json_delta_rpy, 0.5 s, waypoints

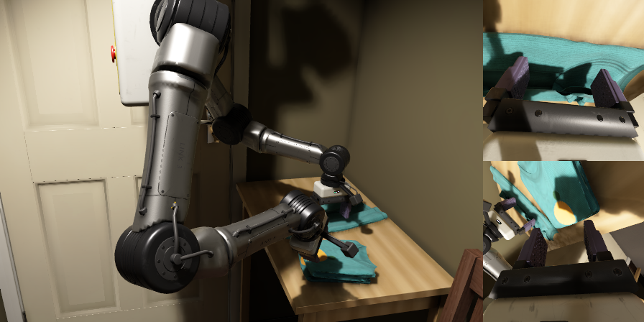R 321 -199 892, 46 45 -77, -54 -54 -64, 56. L 478 40 823, 0 -1 -100, -100 -6 1, 94. Base. Camera -78 -979 1438, 25 90 -37, 97 -26 2

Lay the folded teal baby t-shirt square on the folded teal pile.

{"right": {"position": {"x": -0.1, "y": 0.1, "z": -0.2}, "grip": 0.59}, "left": {"position": {"x": -20.1, "y": 11.3, "z": 37.5}, "grip": 0.62}, "base": {"forward": 0.1, "left": 0.0, "turn_left": 0.0}}
